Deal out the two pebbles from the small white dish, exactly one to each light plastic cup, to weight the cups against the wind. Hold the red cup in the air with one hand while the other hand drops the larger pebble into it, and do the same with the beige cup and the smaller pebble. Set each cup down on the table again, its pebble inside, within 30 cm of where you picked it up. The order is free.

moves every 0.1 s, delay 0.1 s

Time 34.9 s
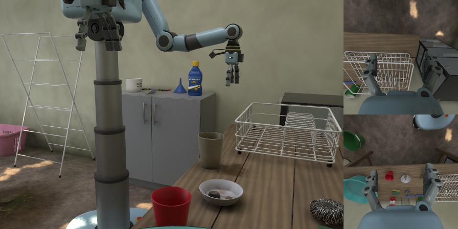C512 R458498431500600499542500591104e383412431 L572533571500600499542501591104e499485605

hold
L498501491496505501500
L495504477489513502500
L492505465484519503500
L491504460482522503500
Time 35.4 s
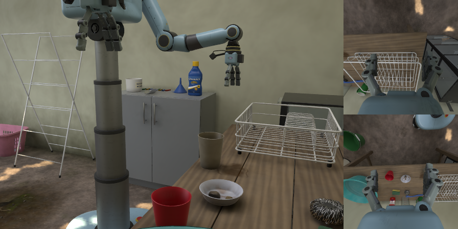C512 R458498431500600499542500591104e383411431 L570535565497599490553510584104e499485604

L490502458480523502500
L490501458479522501500
R500499501 L490498458478521500500
L490495458477520499500
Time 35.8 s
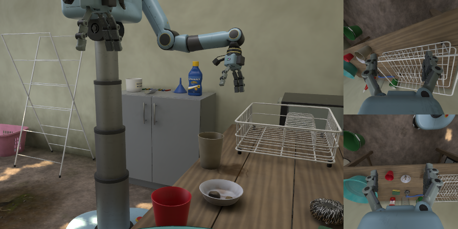C512 R458498431500600499542500591104e384411431 L566536547487593465576532557104e501484602

L490491458475519498500
L491488458474517497500
L492485459474515495500
L493482460473513493500
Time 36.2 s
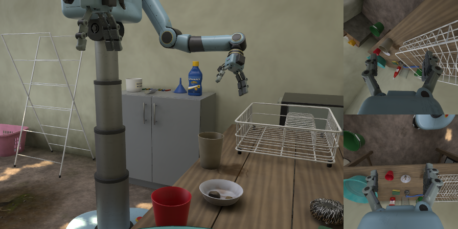C512 R458498431500600499542500591104e384411431 L562532529477576439588543521104e503482599

L496479461472511492500
L498476463472508492500
L501474465472505490500
L504472467471502489500
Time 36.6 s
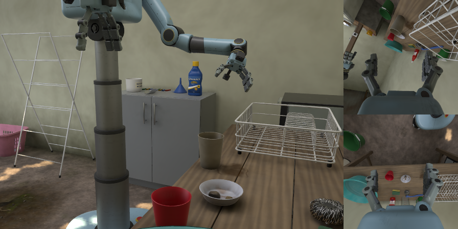C512 R458498431500600499542500591104e384411431 L561524515474554420593537494104e505480597

L508471470472499488500
L513470473473495487500
L516471477474492487500
L518474481476491488500
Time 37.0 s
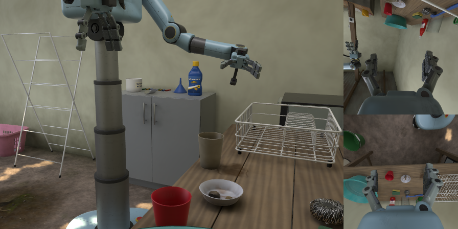C512 R458498431500600499542500591104e384411431 L565511501482518403598512485104e507477593

L514481488483492492500
L507491495
hold
hold
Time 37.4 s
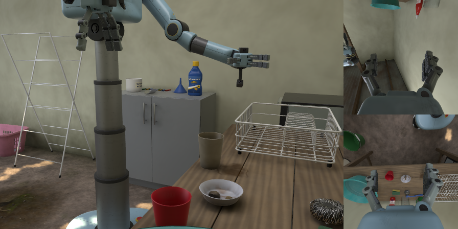C512 R458498431500600499542500591104e384411431 L569505497492500400600500492104e510474591

hold
R501499498
R504498492499500498500e498506501
R509496481497499496500e495514502
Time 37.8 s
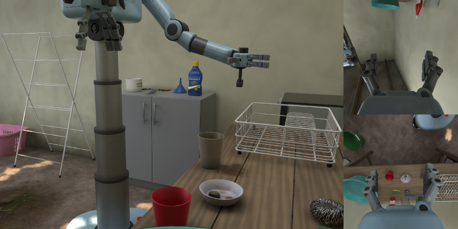C512 R458498430500600499541501591104e384411431 L569505497492500400600501492104e510474591

R514493468495499493500e495519502 L500499500500500499500
R518490456494498491500
R521487448493498490500
R522487443492498490500
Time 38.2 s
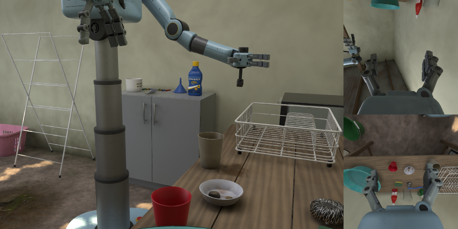C512 R464494415511599493540502592104e382417432 L569504496492500400600500492104e510474591

R521488441492498489500
R520490442493497490500
R520494448494496491500
R523499457496495492500
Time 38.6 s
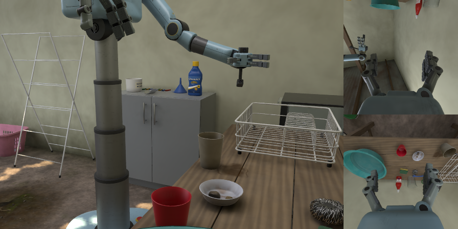C512 R473490391525596486536504593104e385435434 L569504497492500400600500492104e510474591

R525503465497493493500
R528506476498492494500
R531507486499491495500
R533506494500491496500
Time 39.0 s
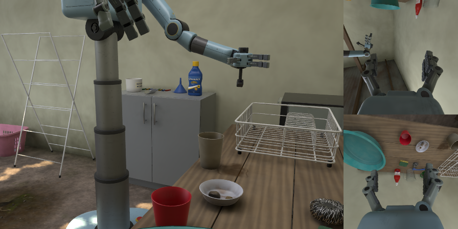C512 R483492378536593488526503596104e401449437 L569505496492500400600500492104e510474591

R533505499500491496500
R529504503500491497500
R521502504500493498500
R513501504500496499500
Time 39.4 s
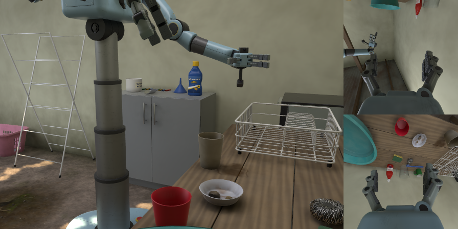C512 R496494378541591494513500599104e417454439 L569505496492500400600500492104e510474591

R506500502
hold
hold
hold
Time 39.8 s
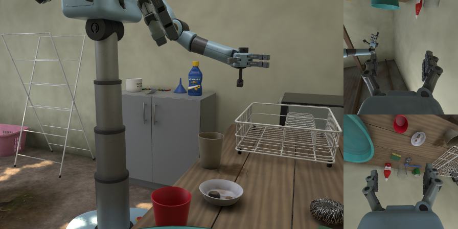C512 R499494379542591495511500599104e421455439 L569504496492500400600500492104e510474591

R499500501
R499502501e500503500 L500499501e497506501
R500504500e501505499 Le495510502
R500505500e501506499 Le495512502
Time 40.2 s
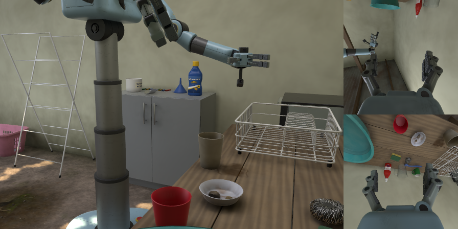C512 R499495379542591495511500599104e421455439 L569504497492500400600500492104e510474591

R500506500e500507500 Le495511501
R499509501e500509500 L499499500e495513501
R499511501e500511500 Le494516501
R500512501e500513500 Le495518501
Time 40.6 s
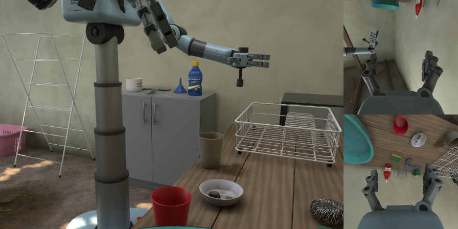C512 R499498379542591495511500599104e421459439 L569504497492500400600500492104e508480591

R500513500e501514500 Le495519501
R500515500e501515500 L500499500e495520501
R500517500e500517500 L500499500e495521501
R499518501e500519500 Le496522500
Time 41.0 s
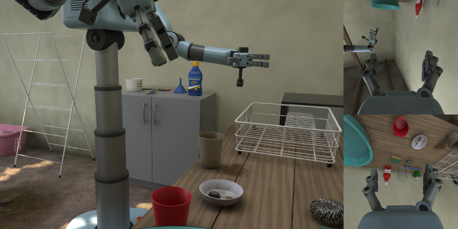C512 R499504379542591495511500599104e421465439 L569504497492501400600500492104e506488592

R499519501e500519500 Le496522500
R500520500e500520500 Le497522500
R500521500e501520500 Le497522500
R500521500e500521500 Le498522499
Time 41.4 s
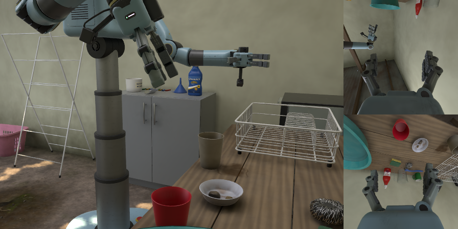C512 R499513379542591495511500599104e421473439 L569504497492501400600500492104e504497592

R499522501e500521500 Le498522499
R499523501e500522500 L500499500e499521499
R500523500e500522500 L500498500499500500500e500521498
R500523500e501522500 Le500521498
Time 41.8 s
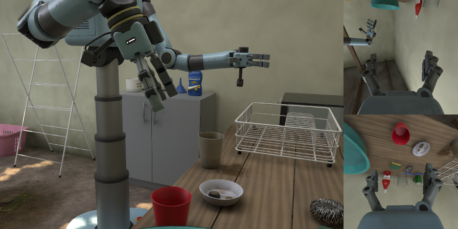C512 R499523379542591495511500599104e421482439 L569504497492501400600500492104e503506591

R500522500e500521500 Le500521498
R499521501e500521499 Le501520498
R499520501e500521499 Le502520497
R500520501e500521499 Le502520497
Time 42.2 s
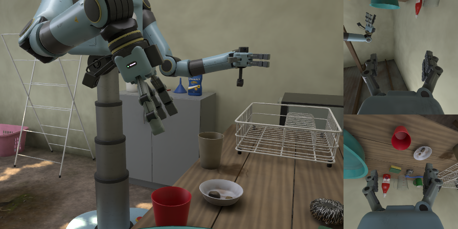C512 R499533379542591495511500599104e421491439 L569504497492500400600500492104e504515591

R500520500e500521499 Le503519497
R500520500e500520499 Le503519497
R499520500e500520499 L500500500e503518497
R499519500e500520499 Le503518497
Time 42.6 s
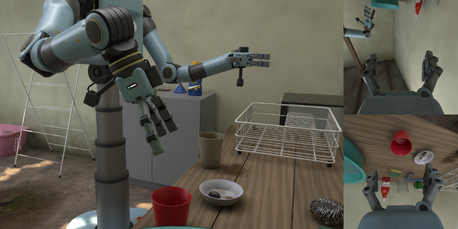C512 R499542379542591495511500599104e420501439 L569504497492500400600500492104e505523589

R500517500e500520498 Le504518497
R500516501e500520498 Le504518496
R500515501e499519498 Le505518496
R499514500e500516498 Le504515497
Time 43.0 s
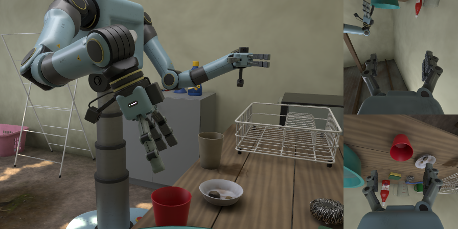C512 R499549379542591495511500599104e420509439 L569504497492500400600500492104e506530588

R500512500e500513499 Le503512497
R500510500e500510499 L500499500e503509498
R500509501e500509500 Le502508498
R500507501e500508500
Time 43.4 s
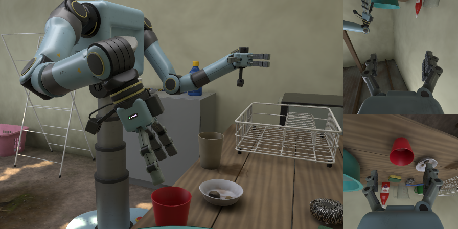C512 R499554379542591495511500599104e420515438 L569504497492500400600500492104e508536587

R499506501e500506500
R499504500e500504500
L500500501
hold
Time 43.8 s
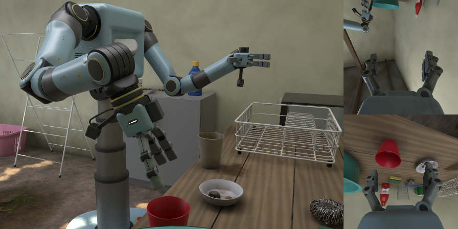C512 R499557379542591495511500599104e419518438 L569504496492500400600500492104e509538586

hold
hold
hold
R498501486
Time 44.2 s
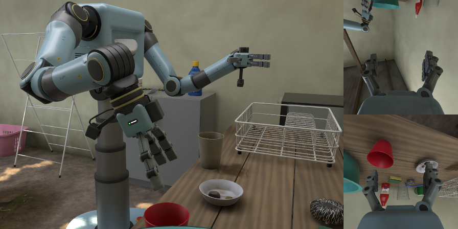C512 R499556379542591495511500599104e419518438 L569504497492500400600500492104e509538586

R496501472
R495501466
R495501469500501500500
R497500482500501500500
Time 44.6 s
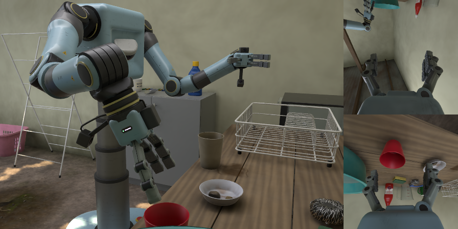C512 R497557368542591496511500599104e426514436 L569504497492500400600500492104e509538586

R499500494
hold
hold
R504510497
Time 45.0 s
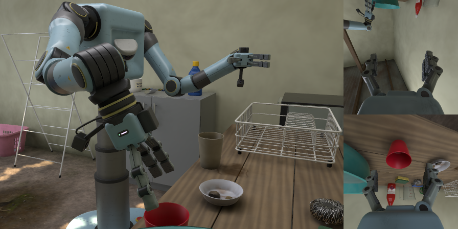C512 R497557365542591496511499599104e431510435 L569504497492500400600500492104e509538586

R507520495
R509523496 L500500500
R506519497
R504514498
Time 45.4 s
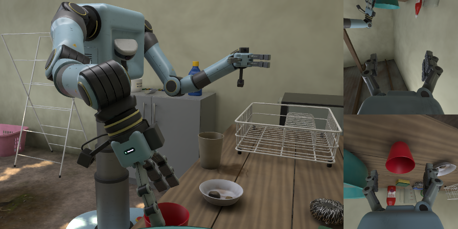C512 R499564364542591496511499599104e436509436 L569505497492500400600500492104e509538586

R502511499
R502508500
R501506500
R501505500
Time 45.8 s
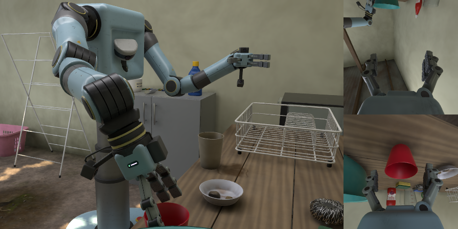C512 R501570363542591496511499599104e441506436 L569504497492500400600500492104e509538586

R500504500
hold
hold
hold
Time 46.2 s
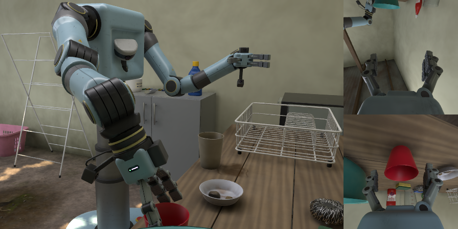C512 R501571363542591496511500599104e442505436 L569504497492500400600500492104e509538586

hold
R500500500500500500471
hold
hold
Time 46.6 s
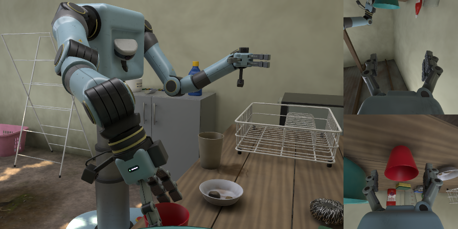C512 R501571363542591496511500599100e442505436 L569504497492500400600500492104e509538586

R500499501
hold
hold
R500498500
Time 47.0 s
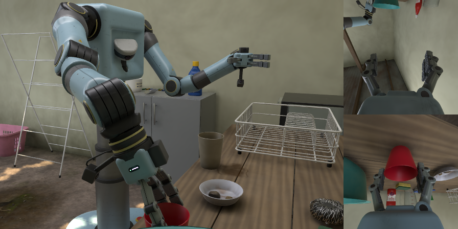C512 R501571363542591496511500599076e442505436 L569504497492500400600500492104e509538586

R500493500 L501500498
R500488500 L503501496
R499482500 L504502495
R499476501 L504503495
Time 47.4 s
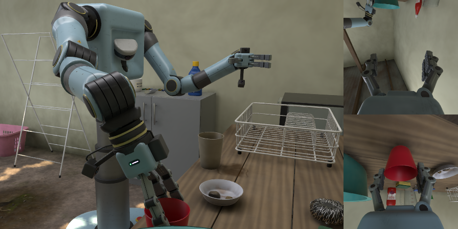C512 R501568363542591496511500599076e441506436 L570505495492500400600500492104e509537586

R501467503 L504503495
R505460506 L505503495500499500500
R512456514500499500500 L506503494
R520457521 L506503493
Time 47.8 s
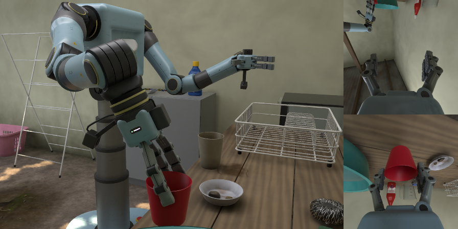C512 R502554365542591495511500599076e437507435 L572506493492500400600500492104e511536585

R527465529 L506503492
R531472534 L507504492
R534478537 L508505492
R536481538501499500500 L508504492
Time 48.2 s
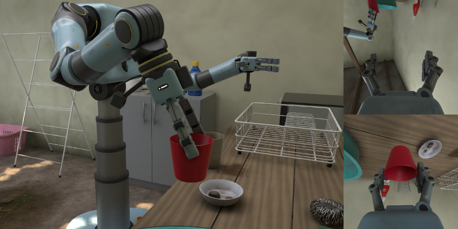C512 R514539377542591495511501599076e439510437 L575508489492500400600500492104e513533583

R536482538 L508504491
R536481538 L508504491
R535481537 L507505491
R535482538500499499500 L507504492
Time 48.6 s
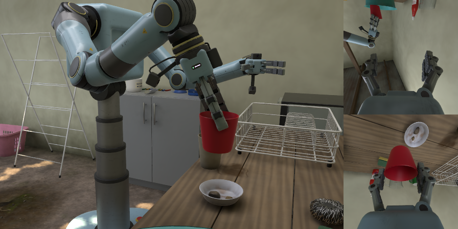C512 R529532393542591496510500599076e449512443 L579510485492500400600500492104e515530581

R535482538 L507504492
R535482538 L507503492
R535481537 L506503493
R535481537501499500500 L506503494
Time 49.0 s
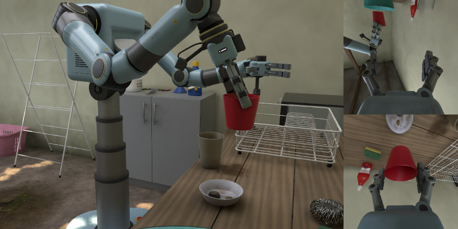C512 R544524409542591496510500600076e462512451 L582512481492500400600500492104e518526579

R535481537 L505503494
R535481538 L505502494
R534482538 L504502495
R534481538 L503502496
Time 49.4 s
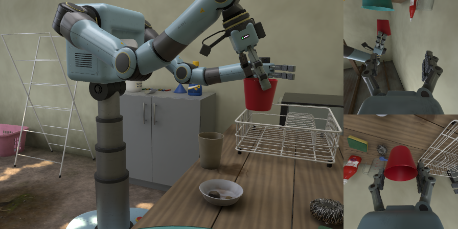C512 R559517424542591497509499600076e475507461 L584513479492500400600500492104e521522578

R535481537 L503501496
R535481538 L503502496
R533482539 L502501498
R530483541500499499500
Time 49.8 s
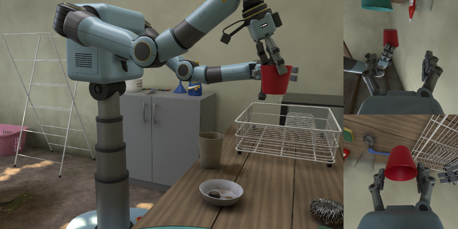C512 R574509440542591497509499600076e487498472 L586514477492500400600500492104e523519577

R526486544
R522489547
R515493544
R509495539
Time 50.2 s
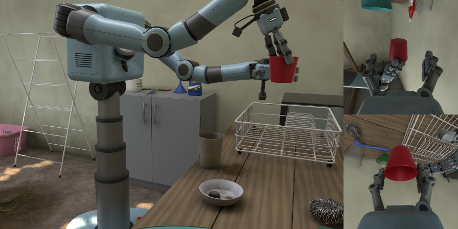C512 R584505457542591497508500600076e494491483 L586514477492500400600500492104e523519577

R504498530
R502499524
R501500518
R501499515
